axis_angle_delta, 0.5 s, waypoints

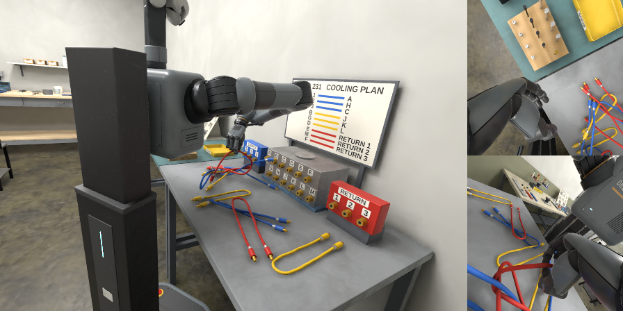R 392 -124 974, -12 -1 -99, -99 -6 12, 0, tips 18 36 106, 24 52 107, 6 45 63, -14 43 57. L 414 249 1057, -33 -80 -49, -20 -45 87, 48, tips 17 -15 123, 26 -79 124, 6 -79 124, -15 -79 121. Base. Camera -492 -557 1279, 85 43 -30, 47 -88 8

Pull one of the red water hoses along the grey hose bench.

right position: 0.3 1.4 6.6; rotation: -0.08 0.30 -0.95 4.6; thumb: 0.3 2.0 -1.0; index: -0.1 -1.8 -1.2; middle: 0.0 0.0 0.0; ring: 0.0 0.0 0.0
left position: 0.0 0.0 0.0; gripper: 4.8; thumb: -0.1 0.0 0.0; index: 0.0 0.0 0.0; middle: 0.0 0.1 0.0; ring: 0.0 0.0 0.0
base: 0.0 0.0 0.0
